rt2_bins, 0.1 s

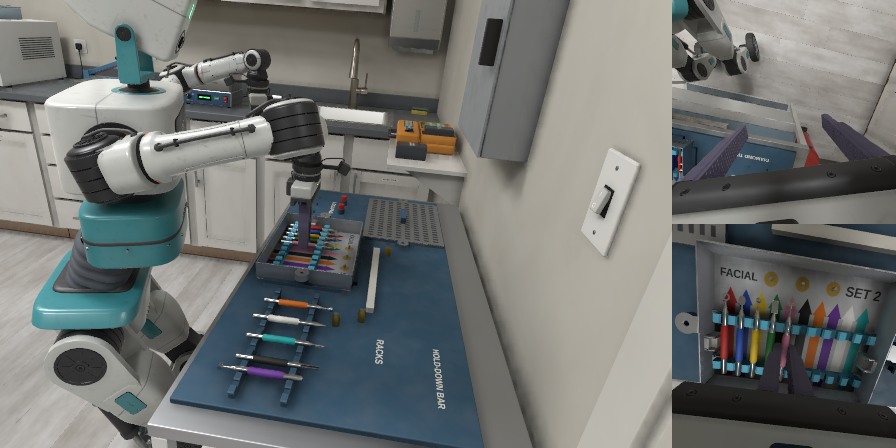R 416 -30 38, 0 0 -100, -35 -94 0, 11. L 329 400 160, 0 0 -100, 0 100 0, 128. Base. Camera 246 -973 533, 23 88 -42, 97 -22 7

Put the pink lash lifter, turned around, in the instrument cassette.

0 128 128 128 128 128 128 203 128 128 128 128 128 128 0 128 128 128
